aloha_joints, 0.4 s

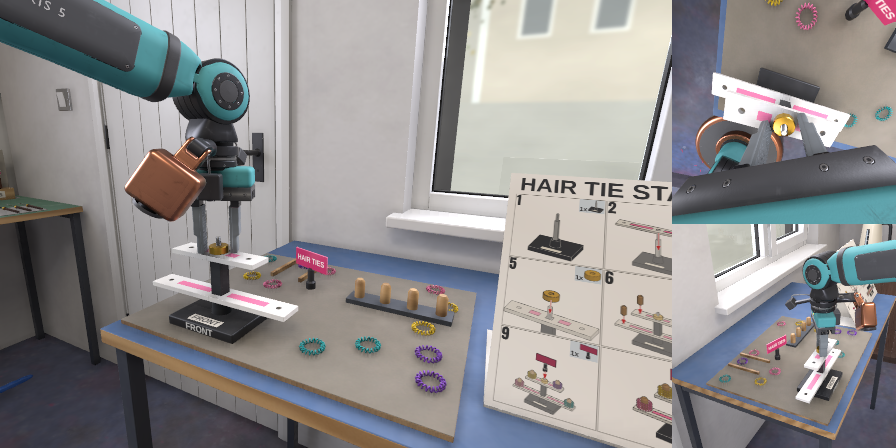R joints 20 -7 113 0 73 133, 545 -176 897, 0 0 -100, 46 -89 0, 38. Camera 124 -531 1059, 91 35 -23, 36 -93 3
[0.349, -0.119, 1.979, 0.001, 1.279, 2.318, 0.34]

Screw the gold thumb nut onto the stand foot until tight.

[0.348, -0.117, 1.978, 0.001, 1.283, 1.244, 0.34]
